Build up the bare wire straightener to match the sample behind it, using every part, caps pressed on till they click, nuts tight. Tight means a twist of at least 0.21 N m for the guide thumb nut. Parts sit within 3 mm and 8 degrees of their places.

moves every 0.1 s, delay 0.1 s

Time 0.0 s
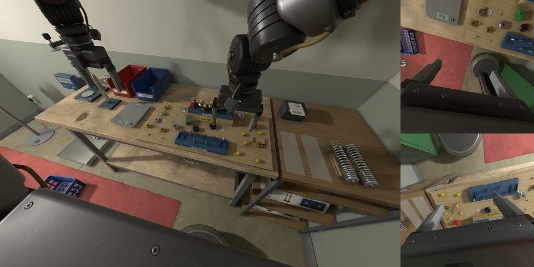C549 R527585329500600500403500524110e562483280 L414569362500600500597500476110e390494304 E514549

hold
B500500502
B500500508
B500500516
B500500524
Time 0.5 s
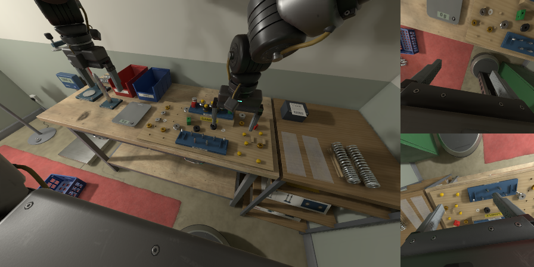C549 R527586329500600500403500525110e562483280 L414569362500600500597500476110e390494304 E514549

L498500499 B500500531
L498500499 B500500539
R499500500 B500500547
L499500499 B500500553
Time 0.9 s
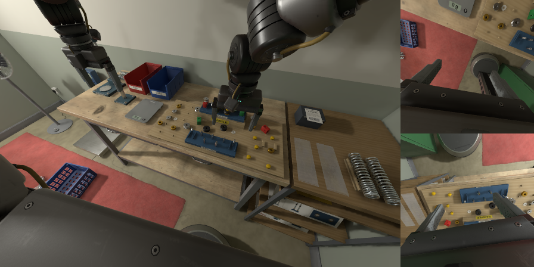C549 R527586329500600500403500524110e562483279 L414569361500600500597500476110e391494306 E514549

B500500559
R499499499 B500500565
B500500570
B500500574
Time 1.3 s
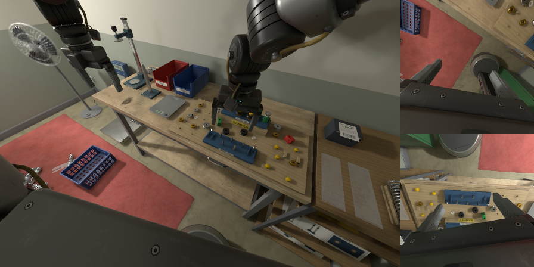C549 R526585329500600500403500524110e561483280 L414570361500600500597500476110e389494303 E514549

R499500500 L499499499 B500500577
B500500581
B500500584
B500500586
